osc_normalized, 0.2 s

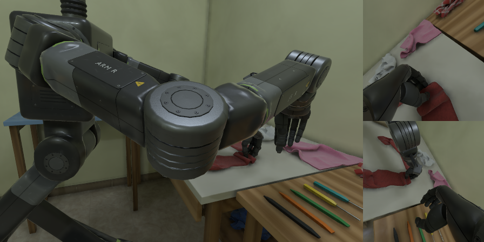R 569 -181 942, 0 0 -100, 53 85 0, 37, tips 15 21 124, 21 73 125, 4 73 125, -12 73 122, -28 75 109. L 595 24 816, -3 -1 -100, -96 -27 3, 12, tips 15 -33 125, 21 -60 125, 4 -60 125, -12 -56 122, -28 -56 109. Base. Camera 235 -663 1139, 13 96 -26, 99 -12 4

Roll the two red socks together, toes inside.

[0.000, 0.000, 0.000, 0.000, 0.000, 0.000, 0.23, 0.000, 0.000, 0.000, 0.000, 0.000, 0.000, 0.000, 0.000, 0.000, 0.000, 0.000, 0.000, 0.000, 0.000, 0.000, -0.022, -0.006, 0.001, 0.000, 0.000, 0.000, 0.93, 0.001, -0.017, 0.000, 0.000, 0.015, 0.001, 0.000, 0.016, 0.000, 0.000, 0.020, 0.000, 0.002, 0.020, 0.000, 0.000, 0.000, 0.000]
